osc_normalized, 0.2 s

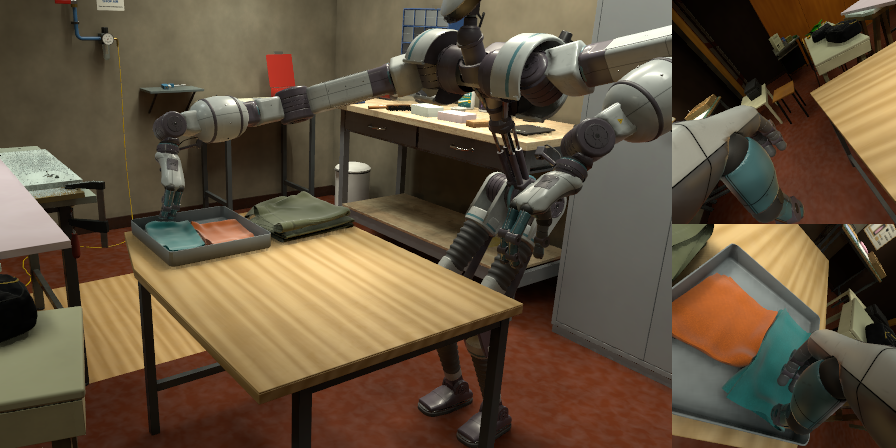R 904 -442 796, 18 -25 -95, 20 96 -22, 30, tips 21 33 153, 30 83 155, 6 83 155. L 542 606 935, 9 1 -100, -99 -10 -10, 80, tips 21 -8 153, 30 -108 155, 5 -108 155. Base. Camera 1519 1389 1372, -53 -79 -31, -83 55 3

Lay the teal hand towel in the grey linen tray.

[0.016, 0.013, 0.097, 0.066, 0.012, -0.059, 0.50, 0.000, 0.000, 0.000, 0.000, 0.000, 0.000, 0.000, 0.000, 0.000, 0.000, 0.000, 0.000, 0.000, 0.000, 0.000, -0.34, 0.000, 0.000, 0.000, 0.000, 0.000, 0.000, 0.000, 0.000, 0.000, 0.000, 0.000, 0.000]
